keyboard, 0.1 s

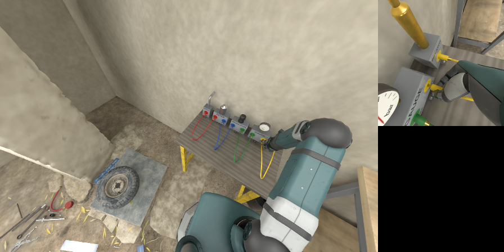R 539 800 468, -15 63 76, 63 66 -42, 4, tips 16 34 125, 16 60 126, 7 45 62. Base. Camera 856, 0 79 61, 100 0 0

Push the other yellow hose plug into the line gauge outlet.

> f1 w1 x4
